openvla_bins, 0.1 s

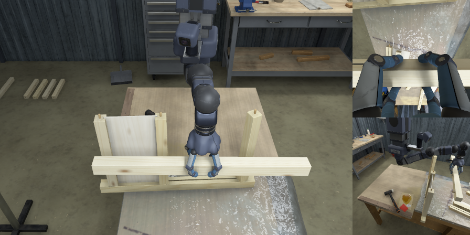R 82 155 957, 1 80 60, 70 42 -58, 54, tips 0 -35 146, 33 -2 146, -3 35 146, -35 3 146. Base. Camera 1100, -1 -77 -64

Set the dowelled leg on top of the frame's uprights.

128 128 128 128 128 128 66 128 128 128 128 128 128 128 128 128 128 128 128 128 128 128
